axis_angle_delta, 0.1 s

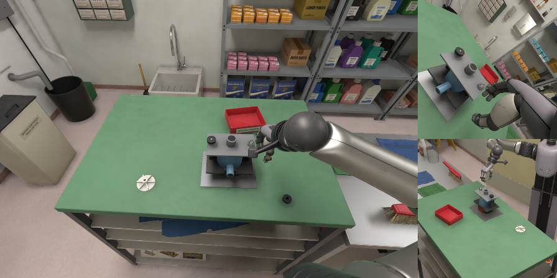R 384 -296 185, 0 0 -100, 95 -30 0, 36, tips 13 15 104, 20 64 105, 5 64 105, -8 34 56. Base. Head -22 48. Camera 122 -33 615, 62 -25 -74, -38 -93 0

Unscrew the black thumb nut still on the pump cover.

position: 4.8 4.2 2.6; rotation: 0.00 -0.03 -1.00 8.1; gripper: 3.6; thumb: 0.0 0.0 0.0; index: 0.0 0.0 0.0; middle: 0.0 0.0 0.0; ring: 0.0 0.0 0.0
base: 0.0 0.0 0.0
